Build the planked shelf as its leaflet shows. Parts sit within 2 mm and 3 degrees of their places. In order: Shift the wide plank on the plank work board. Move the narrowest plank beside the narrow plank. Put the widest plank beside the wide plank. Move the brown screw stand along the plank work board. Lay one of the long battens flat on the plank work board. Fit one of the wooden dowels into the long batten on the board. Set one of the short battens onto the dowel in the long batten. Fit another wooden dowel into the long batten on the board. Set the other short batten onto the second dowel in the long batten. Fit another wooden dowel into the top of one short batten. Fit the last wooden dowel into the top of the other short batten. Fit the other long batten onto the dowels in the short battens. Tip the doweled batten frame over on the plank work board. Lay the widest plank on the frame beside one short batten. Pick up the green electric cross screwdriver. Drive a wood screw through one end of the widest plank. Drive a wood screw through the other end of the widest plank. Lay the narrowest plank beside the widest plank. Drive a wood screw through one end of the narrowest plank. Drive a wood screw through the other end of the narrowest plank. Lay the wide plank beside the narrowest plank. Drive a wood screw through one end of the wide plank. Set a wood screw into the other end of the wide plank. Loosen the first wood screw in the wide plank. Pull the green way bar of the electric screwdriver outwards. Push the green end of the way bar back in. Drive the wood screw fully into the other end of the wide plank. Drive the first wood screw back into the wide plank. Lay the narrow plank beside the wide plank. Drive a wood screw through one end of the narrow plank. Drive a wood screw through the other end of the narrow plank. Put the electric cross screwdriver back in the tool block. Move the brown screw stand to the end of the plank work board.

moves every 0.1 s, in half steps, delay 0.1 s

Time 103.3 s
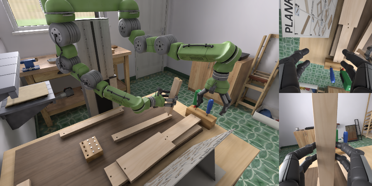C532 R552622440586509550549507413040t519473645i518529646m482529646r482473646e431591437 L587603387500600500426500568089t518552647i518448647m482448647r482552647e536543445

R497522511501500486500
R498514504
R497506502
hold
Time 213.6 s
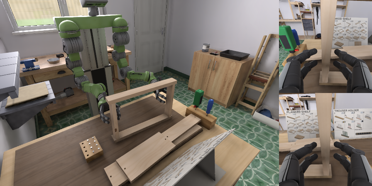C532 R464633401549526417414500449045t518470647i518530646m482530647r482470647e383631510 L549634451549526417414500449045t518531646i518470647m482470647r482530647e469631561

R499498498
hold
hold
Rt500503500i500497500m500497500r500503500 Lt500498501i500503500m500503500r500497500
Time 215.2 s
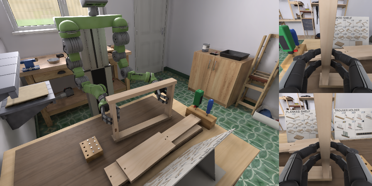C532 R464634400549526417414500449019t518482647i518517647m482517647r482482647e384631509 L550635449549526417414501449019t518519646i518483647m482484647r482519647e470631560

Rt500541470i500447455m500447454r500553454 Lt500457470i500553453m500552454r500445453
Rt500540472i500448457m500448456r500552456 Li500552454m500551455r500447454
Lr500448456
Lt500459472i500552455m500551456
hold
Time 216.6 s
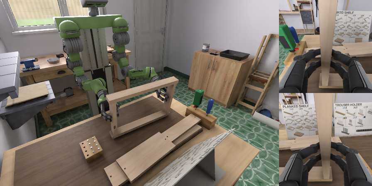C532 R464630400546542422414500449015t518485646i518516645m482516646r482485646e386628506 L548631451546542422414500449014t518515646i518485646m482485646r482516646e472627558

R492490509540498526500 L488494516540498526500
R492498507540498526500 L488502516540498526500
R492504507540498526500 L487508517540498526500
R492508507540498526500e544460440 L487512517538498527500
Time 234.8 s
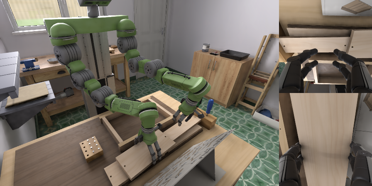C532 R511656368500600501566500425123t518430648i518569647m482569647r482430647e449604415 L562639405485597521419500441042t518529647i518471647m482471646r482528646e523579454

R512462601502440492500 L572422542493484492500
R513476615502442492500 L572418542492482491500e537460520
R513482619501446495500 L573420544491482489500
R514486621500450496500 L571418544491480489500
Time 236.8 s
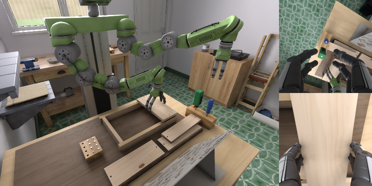C532 R529653458499600499582502558123t518430648i518569647m482569647r482430647e455610457 L612584437500600500450500413042t518529647i518471647m482471646r482528646e547544473

R497496499
hold
hold
Re501470497 L493498499
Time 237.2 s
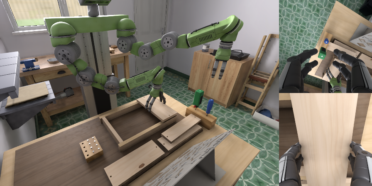C532 R529653458499600499582501558123t518430648i518569647m482569647r482430647e455610457 L612584437500600500450500413042t518529647i518471647m482471646r482528646e547544473

Re501470497 L492498498
R497496499
Rm500419487r500578491
hold
hold
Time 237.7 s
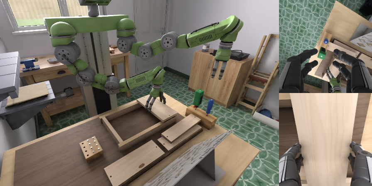C532 R530653458499600500582501558123t518430648i518569647m482569647r482430647e455610456 L612584437500600500450500413042t518529647i518471647m482471646r482528646e547544473

R497500502503500501500
R496504505
R497508502
R497508502
hold
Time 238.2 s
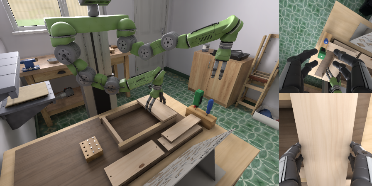C532 R529655458498600501582501558123t518430648i518569647m482569647r482430647e455611456 L612584437500600500450500413042t518529647i518471647m482471646r482528646e547544473

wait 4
R496500500
hold
hold
hold
R497496499
hold
hold
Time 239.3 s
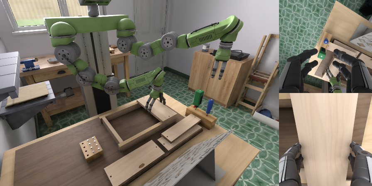C532 R529656458498600501582501558123t518430648i518569647m482569647r482430647e455611456 L612584437500600500450500413042t518529647i518471647m482471646r482528646e547544473

hold
R497498502t500534504i500449502m500448502r500549503
Rt500506502i500491503m500491503r500508503
Rt500499500i500501500m500501500r500499500
Rt500499500i500501500m500501500r500499500 L495498503
Rt500499500i500501500m500501500r500499500
Rt500499500i500501500m500501500r500499500
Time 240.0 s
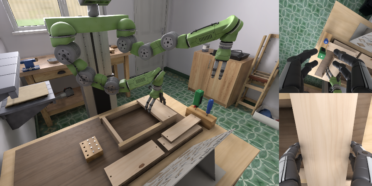C532 R529656459498600501582501558126t518426647i518572647m482572647r482426646e455611456 L612584437500600500450500413042t518529647i518471647m482471646r482528646e547544473

Rt500494497i500507497m500506497r500494497
Rt500494497m500506497r500493496
Rt500496498i500505498m500505498r500495497
Rr500499499
hold
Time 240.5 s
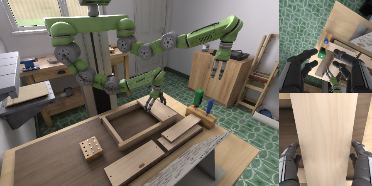C532 R529656459498600501582501558126t518421644i518578644m482578644r482420643e455611456 L612584437500600500450500413042t518529647i518471647m482471646r482528646e547544473

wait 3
R496484500t500499499i500502499m500502499r500498499
R496470500
R498462501
R498466501
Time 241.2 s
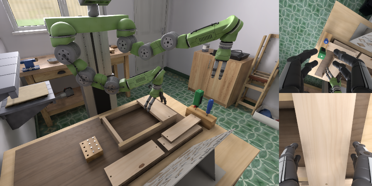C532 R529653458499600501582501558126t518420643i518580643m482580643r482420643e455610456 L612584437500600500450500413042t518529647i518471647m482471646r482528646e547544473

R497478502
hold
hold
R497498499
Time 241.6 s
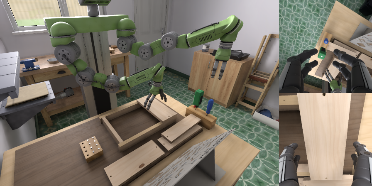C532 R529649459498600501582501558126t518420643i518581643m482581643r482419643e456608456 L612584437500600500450500413042t518529647i518471647m482471646r482528646e547544473

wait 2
Ri500499500
Rt500502501i500498501m500498501r500502501
Rt500504502i500496502m500496502r500504503
Rt500506503i500495503m500494503r500506504
Ri500495503m500495503r500505503
hold
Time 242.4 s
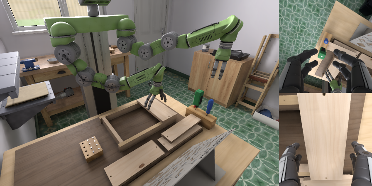C532 R529649459498600501582501558126t518424645i518577645m482576645r482423646e456607456 L612584437500600500450500413042t518529647i518471647m482471646r482528646e547544473

Rt500501501
Ri500499500
hold
R490494494t500506500i500495500m500494500r500506500
R481490483500502500500t500511500i500489500m500489500r500512500
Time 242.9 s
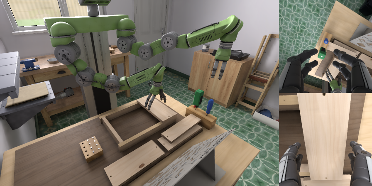C532 R529648459498600501582501558126t518426647i518573647m482574647r482426647e456607456 L612584437500600500450500413042t518529647i518471647m482471646r482528646e547544473

R467484466500506500500t500511500i500489500m500489500r500512500
R452478452500512500500t500509499i500490499m500490499r500511499
R441474441500516500500t500506500i500490500m500489500r500511500
R437472434501520502500t500505500i500489500m500489500r500512500
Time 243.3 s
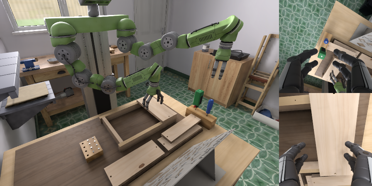C532 R522645451499600501585501553103t518440647i518559647m482559647r482442647e451608454 L612584437500600500450500413042t518529647i518471647m482471646r482528646e547544473

R441472437501520502500t500505500i500488500m500488500r500513500
R446476446501516502500t500507500i500489500m500489500r500512500
R456480456498512501500t500508500i500489500m500489500r500512500
R466484464498508501500t500509500i500488500m500488500r500505500
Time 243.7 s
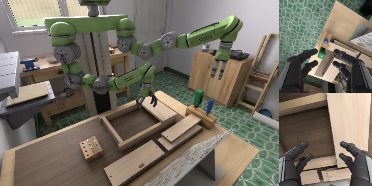C532 R511640439499600502591500542082t518448647i518545647m482545647r482456647e441605449 L612584437500600500450500413042t518529647i518471647m482471646r482528646e547544473

R478490478t500509500i500495500m500495500r500505500
R488496491t500509500i500495500m500495500r500505500
R495498499t500509500
Rt500504499i500491499m500491499r500507499
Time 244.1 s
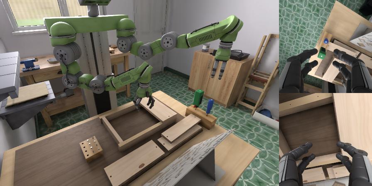C532 R508638435499600501592500540062t518459647i518537647m482537647r482463647e437603447 L612584437500600500450500413042t518529647i518471647m482471646r482528646e547544473

Rt500518496i500471492m500471492r500528492e494456501
Rt500503500i500496500m500496500r500504500
Rt500516497i500484496m500484496r500517496
Rt500497502i500513503m500513503r500488503
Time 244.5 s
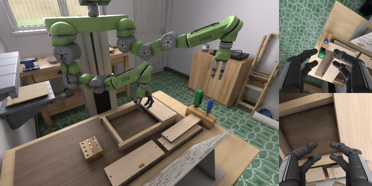C532 R508638435499600501592501540035t518470645i518522645m482521645r482478644e437603447 L612584437500600500450500413042t518529647i518471647m482471646r482528646e547544473

Rt500493501i500514502m500514502r500486502
B500502500
Rr500492501 B500507500
B499515500
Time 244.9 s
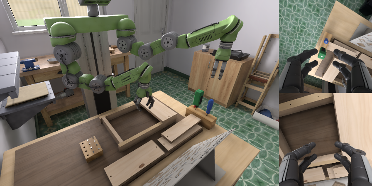C532 R508638435499600501592501540051t518466646i518533647m482533647r482467646e437603448 L612584437500600500450500413042t518529647i518471647m482471646r482528646e547544473

B498524500
B498531500
B498538501
B497544501
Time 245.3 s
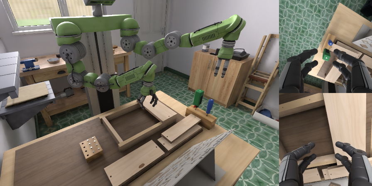C532 R515638441499600501592500540053t518465646i518535647m482535647r482465647e444603453 L620584443500600500450500414042t518529647i518471647m482471646r482528646e554544478

B497550500
B497554500
B497557501
B496560501
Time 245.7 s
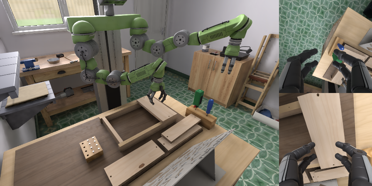C532 R532638454499600501592501540054t518465646i518535647m482535647r482465647e459603465 L636584456500600500450500413042t518529647i518471647m482471646r482528646e569544491

B496562500
B496562500
B496561501
B496561501
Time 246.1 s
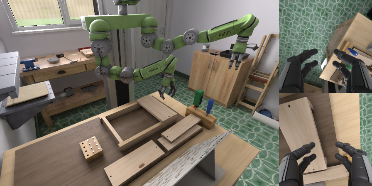C532 R552638471499600501592501540054t518465646i518535647m482535647r482465647e479603481 L656584473500600500450500413042t518529647i518471647m482471646r482528646e589544507

B496558500
B496555500
B497550501
B497545501
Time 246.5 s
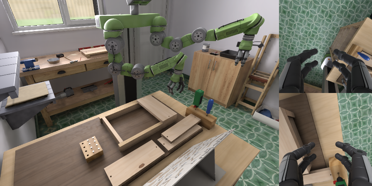C532 R570639485498600501592501540054t518465646i518535647m482535647r482465647e497603496 L675584488500600500450500413042t518529647i518471647m482471646r482528646e607544522

B498539500
B498532500
B499525500
B499517500
